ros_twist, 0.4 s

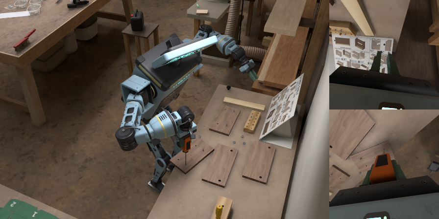R 404 -270 991, 0 -1 -100, -26 -97 1, 42. L 397 520 936, 71 0 -70, 0 100 0, 18. Base. Camera 1113 -1189 2312, -50 54 -68, 77 64 -5

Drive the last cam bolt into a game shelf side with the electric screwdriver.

right_twist: {linear: {x: 0.000, y: 0.000, z: -0.010}, angular: {x: 0.00, y: 0.00, z: 0.00}}
right_gripper: {position: 0.032}
left_twist: {linear: {x: 0.000, y: 0.000, z: 0.000}, angular: {x: 0.00, y: 0.00, z: 0.00}}
left_gripper: {position: 0.018}
cmd_vel: {linear: {x: 0.000, y: 0.000}, angular: {z: 0.000}}
